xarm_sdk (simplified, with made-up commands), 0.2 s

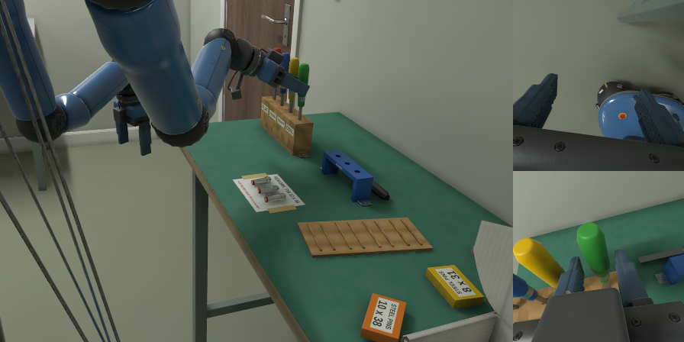R 703 0 993, 78 -44 -45, -50 -87 0, 40. L 469 376 776, 4 0 -100, 2 -100 0, 94. Base. Camera -262 -765 1347, 66 61 -43, 70 -72 5
right.set_servo_cartesian([702.6, 0.2, 992.6, -179.5, -63.2, -30.2])
right.set_gripper_position(366)
left.set_servo_cartesian([469.0, 376.0, 776.2, -180.0, -2.4, 1.3])
left.set_gripper_position(850)
base.move(0.0, 0.0, 0.0)

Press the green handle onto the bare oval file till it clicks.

right.set_servo_cartesian([701.8, 0.5, 992.8, -179.5, -63.1, -30.2])
right.set_gripper_position(413)
left.set_servo_cartesian([469.0, 376.0, 776.0, -180.0, -2.4, 1.3])
base.move(0.0, -0.1, 0.0)
